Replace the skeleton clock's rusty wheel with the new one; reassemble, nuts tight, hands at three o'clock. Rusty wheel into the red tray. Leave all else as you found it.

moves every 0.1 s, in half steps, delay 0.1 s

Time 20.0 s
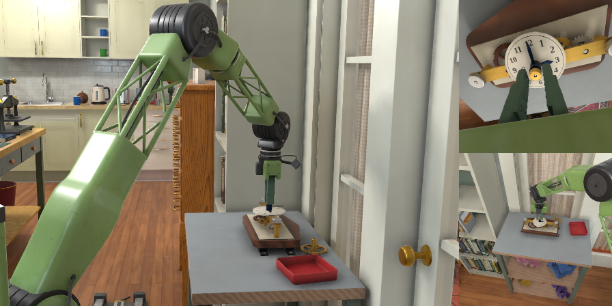C510 R533609640500600500502500400023e474483562

R500500500500580500500
R500500500500578500500
R500500500500578500500
R500500500500580500500
R500500500500580500500
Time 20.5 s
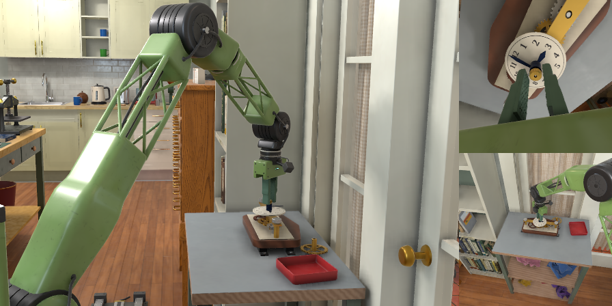C510 R533610640500600500432500426023e474483562

R500500500500578500500
R500500500500578500500
R500500500500580500500
R500500500500580500500
R500500500500578500500
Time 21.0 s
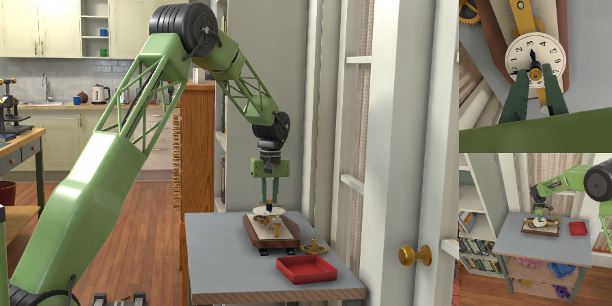C510 R533610640500600500400500494023e474483562

R500500500500578500500
R500500500500580500500
R500500500500580500500
R500500500500578500500
R500500500500578500500
